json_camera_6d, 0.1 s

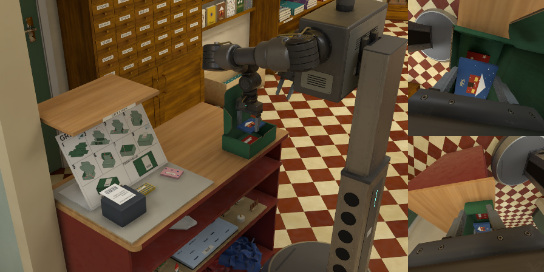R 364 -190 2450, -34 91 23, 79 41 -46, 46. L 192 -44 2309, 0 87 50, -79 -31 54, 80. Base. Camera 1213, 0 -87 -50
{"right": {"position": [0.364, -0.190, 2.450], "rotation": [0.514, -0.022, 0.857, 0.786, 0.413, -0.461], "gripper": 0.046}, "left": {"position": [0.192, -0.044, 2.309], "rotation": [-0.619, 0.391, -0.682, -0.786, -0.305, 0.538], "gripper": 0.080}, "base": [0.000, 0.000, 0.000]}

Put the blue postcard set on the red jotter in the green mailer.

{"right": {"position": [0.364, -0.190, 2.450], "rotation": [0.514, -0.022, 0.857, 0.786, 0.413, -0.461], "gripper": 0.046}, "left": {"position": [0.191, -0.011, 2.328], "rotation": [-0.619, 0.391, -0.681, -0.785, -0.305, 0.539], "gripper": 0.078}, "base": [0.000, 0.000, 0.000]}
